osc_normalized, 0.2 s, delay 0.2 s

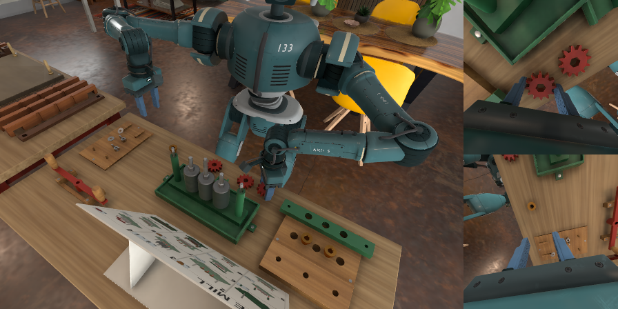R 319 -298 988, 0 1 -100, 99 -16 0, 46. L 348 126 830, 0 0 -100, -87 -49 0, 56. Base. Camera 846 181 1475, -66 -24 -72, -38 92 5

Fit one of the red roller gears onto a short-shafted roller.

[0.000, 0.000, 0.000, 0.000, 0.000, 0.000, 0.16, 0.039, -0.040, 0.174, -0.001, -0.001, -0.063, 0.16, 0.000, 0.000, 0.000]
